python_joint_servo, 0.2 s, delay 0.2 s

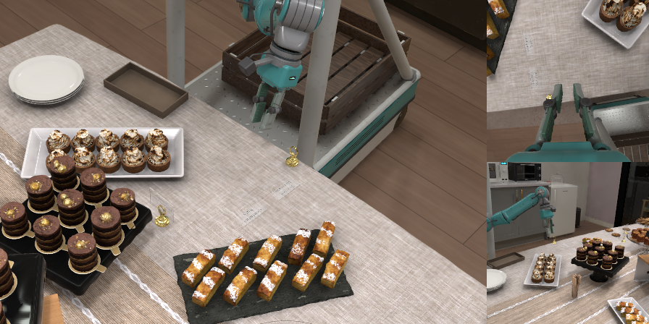R joints -47 24 101 -17 -110 50, 764 414 853, 37 -2 -93, -17 -98 -5, 19. Camera 1683 1046 1828, -57 -42 -70, -63 78 5
arm.servo_j([-0.827, 0.424, 1.757, -0.303, -1.922, 0.865])
arm.gripper.move(0.019)

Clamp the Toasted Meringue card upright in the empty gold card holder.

arm.servo_j([-0.848, 0.469, 1.688, -0.298, -1.967, 0.879])
